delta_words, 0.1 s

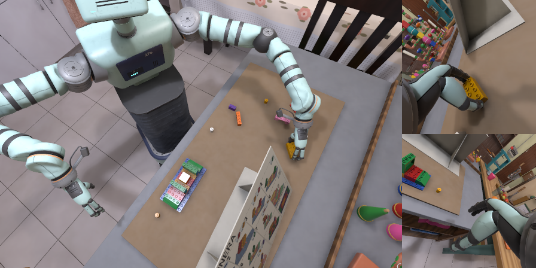R -381 669 105, 0 100 0, 51 0 -86, 76, tips 12 -5 104, 17 84 105, 3 84 105. L 321 787 310, 0 100 0, -8 0 100, 58, tips 13 -9 104, 17 -79 107, 3 -79 105. Base. Camera 819, -5 90 44, 100 6 0

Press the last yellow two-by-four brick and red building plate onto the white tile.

R right 0 open 1t500500500i500500500m500500500 L up 7 close 15t503456485i500528499m501524496 B500500500
